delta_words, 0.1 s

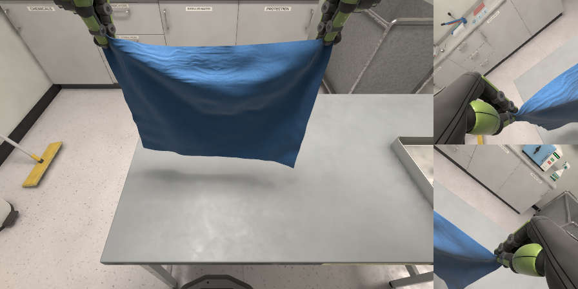R 177 141 339, -1 100 1, 0 -1 100, 0, tips 18 48 124, 25 54 127, 6 45 123, -10 43 56, -22 42 51. L -178 144 341, 0 100 1, -1 1 -100, 0, tips 16 -43 124, 25 -48 125, 6 -45 125, -10 -43 56, -22 -42 51. Base. Head 0 50. Camera 1334, 0 77 64, 100 0 0

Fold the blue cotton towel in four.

Rt501528486i494480491m500492494r499500500l500500500 L right 0 tipaway 0 open 1t503471485i493515493m498512491r499501500l500500501 B500500500
